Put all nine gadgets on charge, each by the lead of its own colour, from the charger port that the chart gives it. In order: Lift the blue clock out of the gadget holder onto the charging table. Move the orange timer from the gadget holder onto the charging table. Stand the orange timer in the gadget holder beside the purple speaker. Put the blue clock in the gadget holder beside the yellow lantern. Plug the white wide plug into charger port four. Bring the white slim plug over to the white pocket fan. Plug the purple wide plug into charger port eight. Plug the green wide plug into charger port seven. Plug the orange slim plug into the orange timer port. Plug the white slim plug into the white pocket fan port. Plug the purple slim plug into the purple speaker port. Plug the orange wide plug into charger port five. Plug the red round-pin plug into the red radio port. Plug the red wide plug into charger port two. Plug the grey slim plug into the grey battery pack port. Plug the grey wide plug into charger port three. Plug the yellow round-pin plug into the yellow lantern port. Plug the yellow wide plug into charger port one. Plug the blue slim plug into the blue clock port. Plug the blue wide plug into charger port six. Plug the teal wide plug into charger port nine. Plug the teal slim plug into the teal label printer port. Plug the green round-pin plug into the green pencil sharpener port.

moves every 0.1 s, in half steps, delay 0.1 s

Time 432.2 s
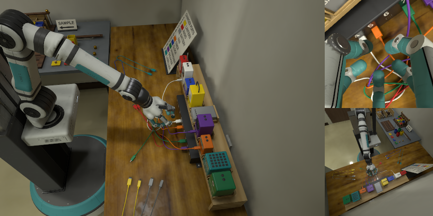C552 R502695395556583506418556489038t500473647i525492646m516522647r484522646l475492646e382590400

R468492495
hold
hold
hold
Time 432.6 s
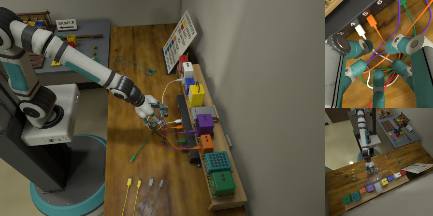C552 R500695395555583506418556489038t500473647i525492646m516522647r484522646l475492646e379590401

R498498498 B500499500
B500492500
B500480500
B501466500
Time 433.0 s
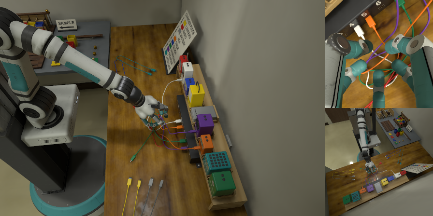C552 R500695391555583506418555489038t500473647i525492646m516522647r484522646l475492646e379590397

B501454500
B501445500
B502441500
B502441500
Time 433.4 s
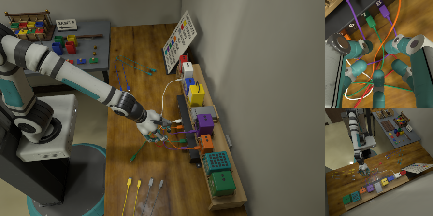C552 R504695368555583506417555489038t500473647i525492646m516522647r484522646l475492646e383590374

B501444500
B501451500
B501462500
B500475500
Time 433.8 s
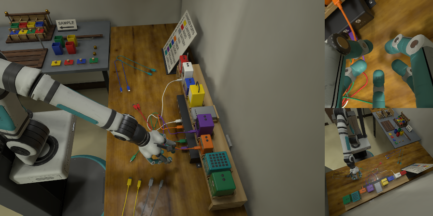C552 R507695346555583506417555489038t500473647i525492646m516522647r484522646l475492646e386590353

B500489500
hold
hold
hold
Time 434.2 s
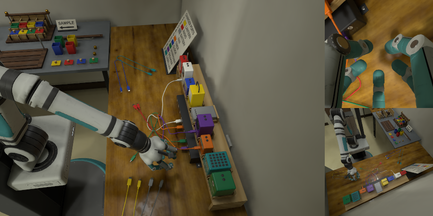C552 R507695345555583506417555489038t500473647i525492646m516522647r484522646l475492646e386590350

hold
R487498522498494500500t500499499i501499500r500501500l499499500
R475498551496486502500t500495499i505498500m502503499r498504500l495498500
R462498581490468506500t500493500i507498500m504505499r496506500l493498500
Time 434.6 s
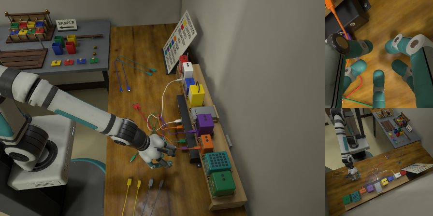C552 R505695350554584507418555484040t500472646i527491646m517523647r484523646l473491646e384590351

R456498599482448510500m503505500
R454498599478438511500
R456498593478436511500
R460498587478436509500
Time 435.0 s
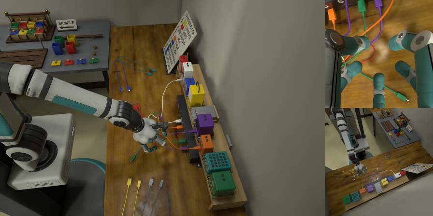C552 R495695371543589514430543443051t500466647i532490646m519527647r480528646l468490646e380589352

R464498583478436509500
R466498579478436509500
R466498577478434509500
R466498575478434509500
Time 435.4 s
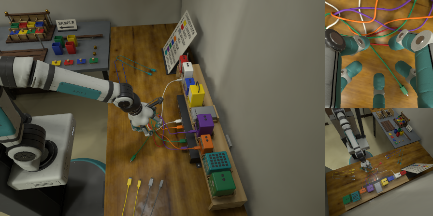C552 R487695389530594515464526410052t500466647i532490646m519527647r480528646l468490646e381589354

R466498575480436509500
R466498577480436507500
R464500579480436507500
R462500581480436507500
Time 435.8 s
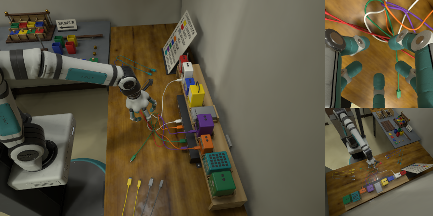C552 R478695408516598509516506401052t500466647i532490646m519527647r480528646l468490646e386590357

R462504583480436507500
R460518589478436509500
R462532587478442511500
R470544565484458512500
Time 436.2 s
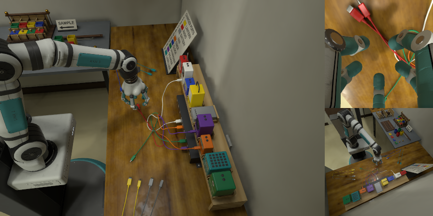C552 R470699425508600499554494416052t500466647i532490646m519527647r480528646l468490646e394593367

R481546538490476510500
R492528514
R498508502
hold
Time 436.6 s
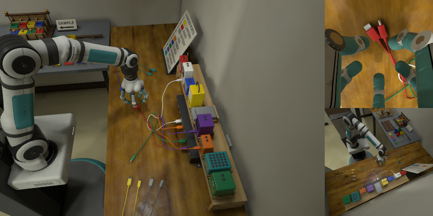C552 R468706431504600494563493423052t500466647i532490646m519527647r480528646l468490646e399595373

R498498498
hold
hold
R498512504494516486500
R498526510489534474500
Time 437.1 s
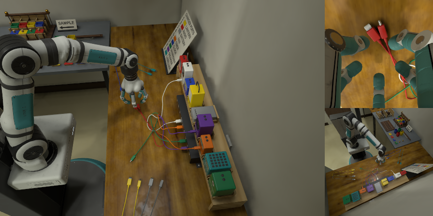C552 R468707431508599493559489420052t500466647i532490646m519527647r480528646l468490646e398595374

R496534514487540468500
R496534512487536470500
R496530506492522482500
R498526502
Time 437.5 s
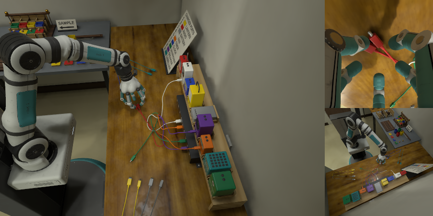C552 R468715433524595480534473410052t500466647i532490646m519527647r480528646l468490646e399598381

R498520498
R498516498
R498510498
hold
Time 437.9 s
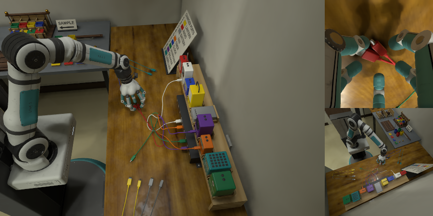C552 R468719433524595480534473410052t500466647i532490646m519527647r480528646l468490646e400599382

R496500494
R494500488
R491500478
R487498472
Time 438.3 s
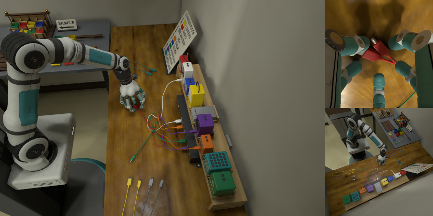C552 R466719430524595480534473410051t500467646i532490646m519527647r480528646l468490646e399598381

R481498466t500499500
R475500463
R471500467
R469498473
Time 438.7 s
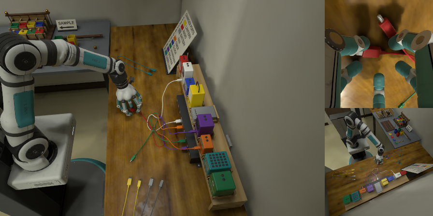C552 R461719423524595480534473410051t500467646i532490646m519527647r480528646l468490646e395595376

R469498479t500499501
R468498483t500499501
R474500487
R484498492
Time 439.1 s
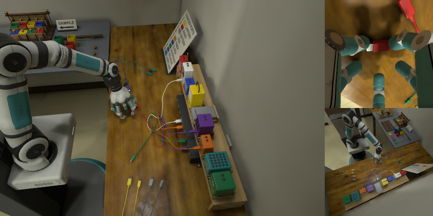C552 R455719420524595480534473410051t500467647i532490646m519527647r480528646l468490646e391593372

R496488496
R504476500
R508462502
R510456504
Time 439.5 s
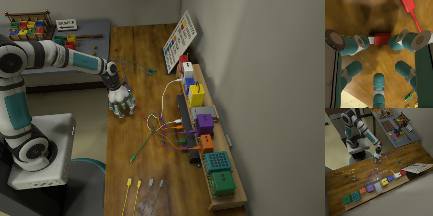C552 R456713421524595480534473410052t500466647i532490646m519527647r480528646l468490646e390592370

R524464515506502506500
R539476525510502514500
R547484529511502520500
R547486529513502520500
